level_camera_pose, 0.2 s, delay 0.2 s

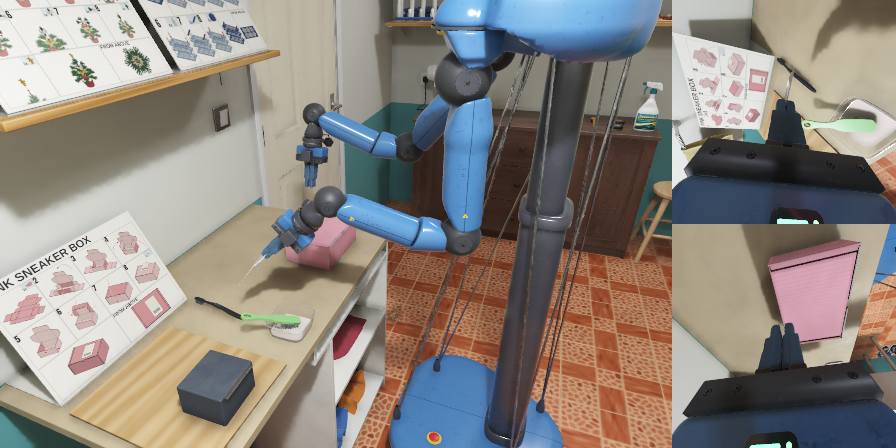R -105 590 1453, -11 98 -17, 90 2 -43, 6. L -192 604 1032, -73 67 15, 64 74 -18, 0. Base. Camera 807, -1 46 89, 100 3 0
R474648613489598483590502457006 L452651508427567515564574482000 B500500500

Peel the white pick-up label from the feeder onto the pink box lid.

R474648613489598483590503457008 L458651537423560519557580480000
